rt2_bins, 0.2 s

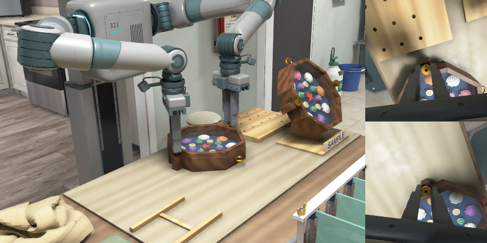R 555 -191 83, 0 0 -100, -82 57 0, 22. L 552 73 84, 0 0 -100, 99 -14 0, 20. Base. Camera 1359 -962 566, -66 66 -34, 72 69 -5

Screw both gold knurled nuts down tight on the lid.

0 128 128 128 128 128 48 236 128 128 128 128 128 48 234 128 128 128
